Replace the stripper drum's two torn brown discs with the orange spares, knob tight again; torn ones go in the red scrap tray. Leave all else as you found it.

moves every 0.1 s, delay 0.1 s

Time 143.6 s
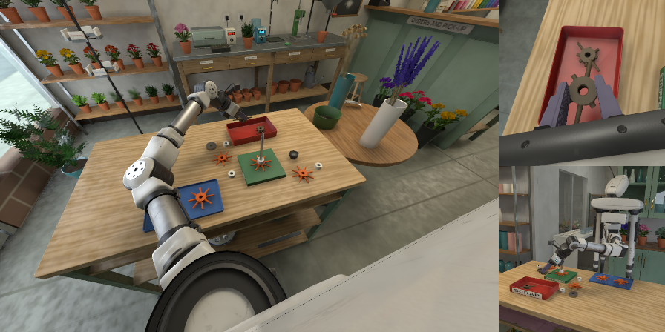C548 R488612433554571545564500423034e436587321

R497530508
R499517502
R499506501
hold
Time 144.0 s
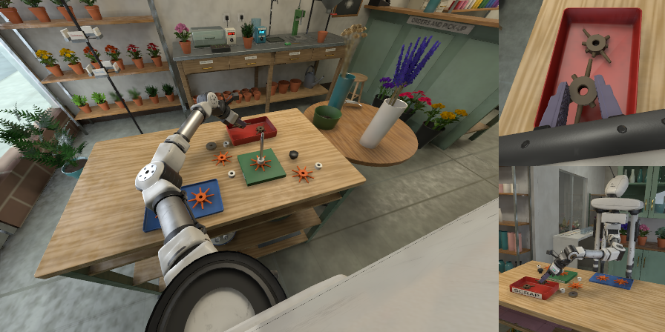C548 R487621436554571546565500424034e437591321

hold
R500509500
R500518500
R500526500
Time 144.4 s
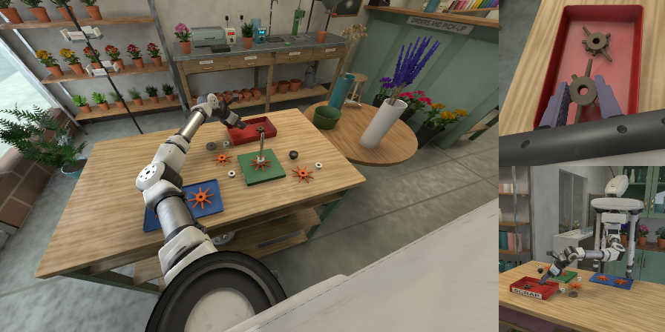C548 R487624436554571546565500424034e438593321

R499526500
R500521500
R500513500
R500506500
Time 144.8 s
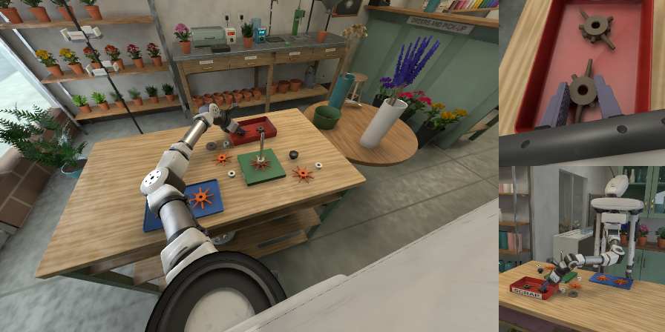C548 R487633436554571546565500424034e439597321

R500502500
hold
hold
R500500500500500500521
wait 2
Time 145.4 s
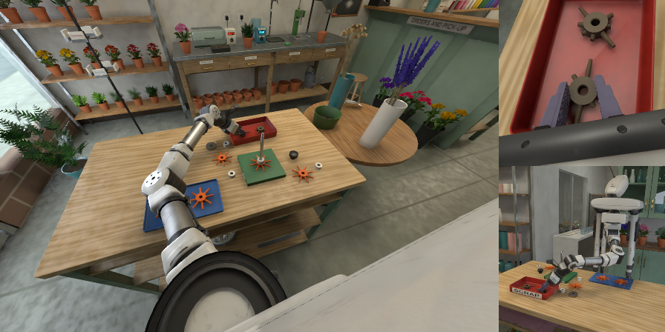C548 R487634436554571546565500424042e439597321

hold
hold
hold
R500498500
R500489500
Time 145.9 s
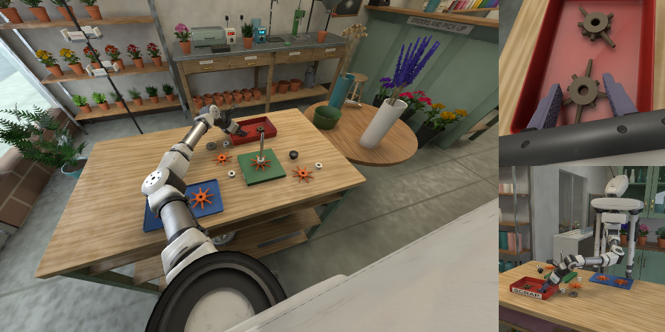C548 R487633436554571546565500424055e439597321

R500477500
R499469498
R498467495500501500500
R495477486500503500500
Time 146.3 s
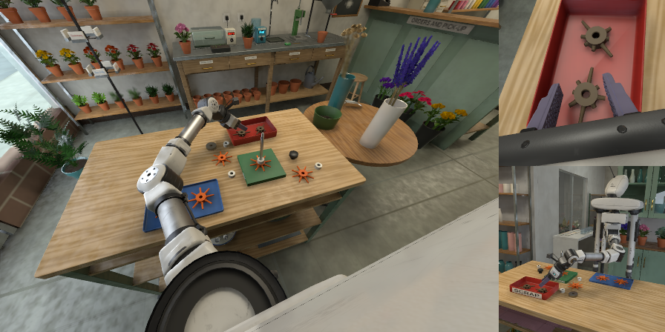C548 R486622435554571545564500423055e437592321

R492488476500506500500
R488498463500509500500
R485501454500511499500e474516471
R483503449500512499500
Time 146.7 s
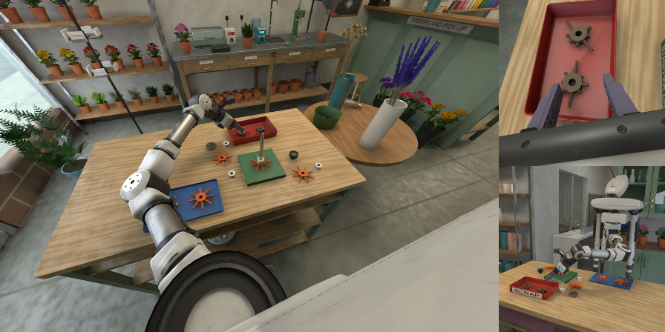C548 R482619421559571539555501417055e428594312

R483503448499513500500
R483503448499513500500
R483503448499513500500
R483503448500513500500
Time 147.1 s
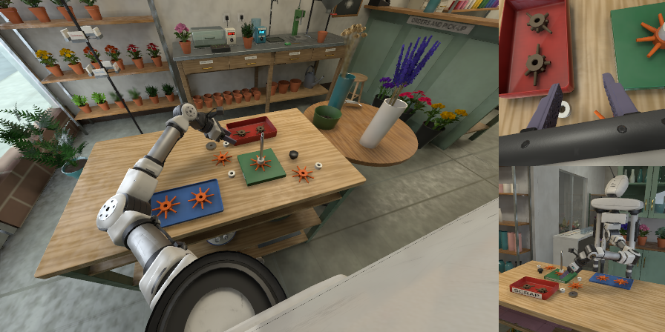C548 R475620399565571528540500408055e418600297

R483503448500513500500
R483503448499513500500
R483503448499513500500
R483503448499512500500
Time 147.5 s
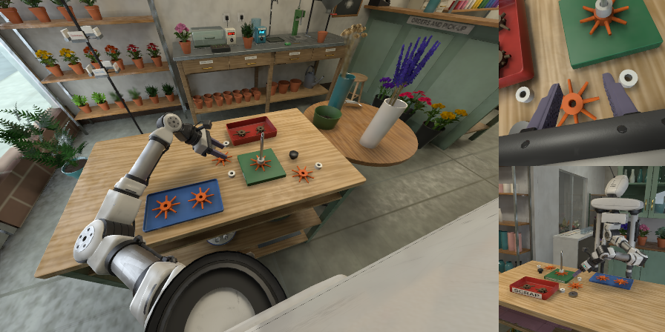C548 R468621377568571516523501403055e412604282

R482503448499512500500
R482503448499513499500
R482503448499513499500
R483503448499513500500
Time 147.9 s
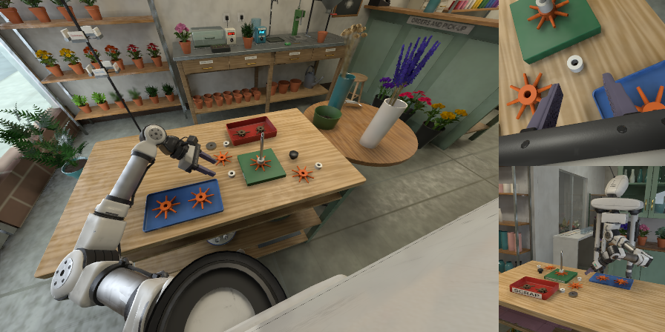C548 R461623353571571503504500400055e409607268

R484503450500512500500
R486502459500510500500
R489501470499508500500e497496480
R494501484499505500500e497494490
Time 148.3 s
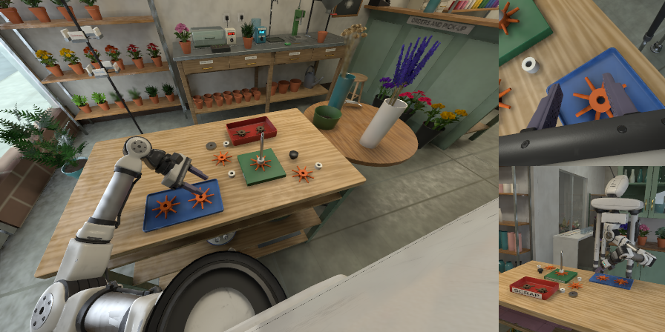C548 R456623338570571494492501400055e408609256

R498501494e498496496
hold
hold
R497511499
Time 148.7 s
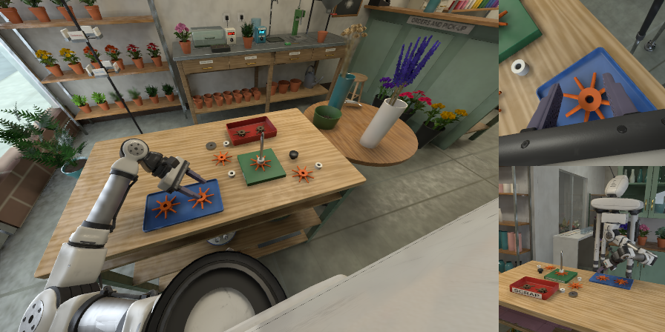C548 R456623336570571493490500401055e408608255

R494522498
R495526498
R498522499
R500513500
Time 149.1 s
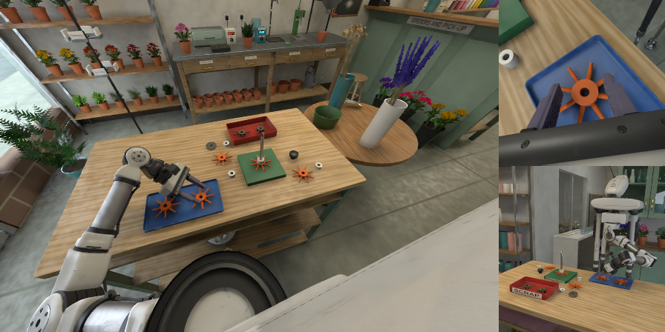C548 R454633336570571493490500401055e410612252

hold
hold
R500500500500500500460
R500500500500500500460
R500500500500500500460
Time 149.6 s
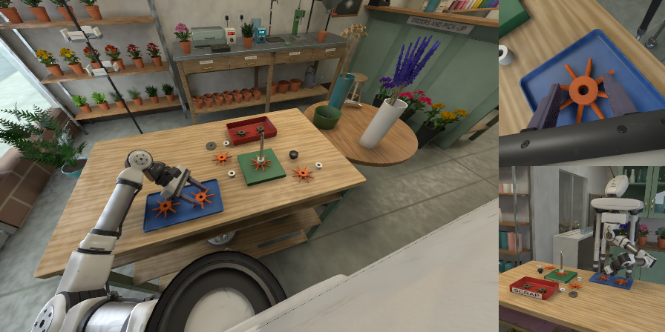C548 R454634336570571493490500401054e410613252

R500500500500500500460
R500500500500500500465
hold
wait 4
R500488500
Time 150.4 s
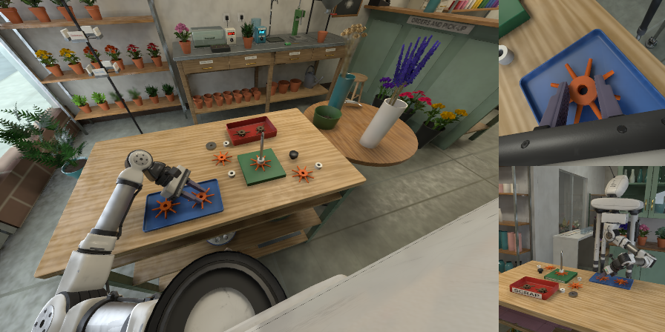C548 R454634336570571493490500401034e410613252

R501474500
R505461503500498500500
R510454507500496500500
R518453513500493500500
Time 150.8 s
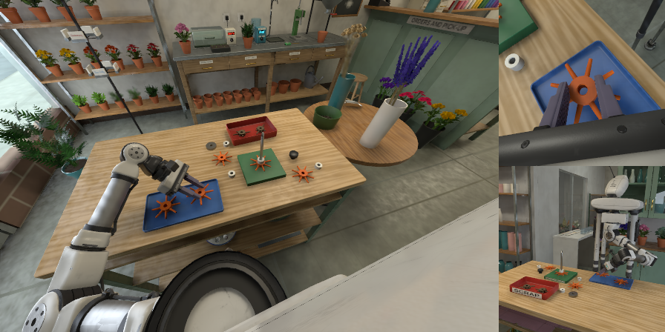C548 R455622337570571494492500400034e407606255

R526458519500490500500
R534466524500487500500
R538472528500484499500
R540476530501483499500
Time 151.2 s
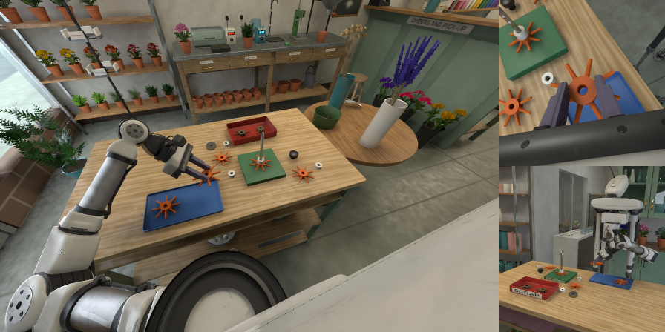C548 R467605345570571505507500400034e405597263

R541478530501483499500
R541478530501483500500
R540477530500483500500
R540477530500484500500
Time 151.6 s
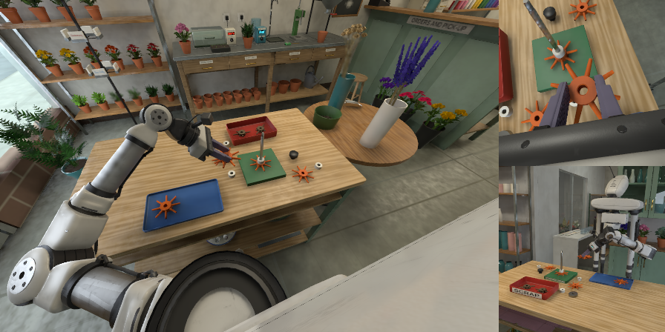C548 R484596358567571522531500405034e406588274

R540478531501484499500
R539478530501483500500
R538479529501483500500
R534483526501486500500
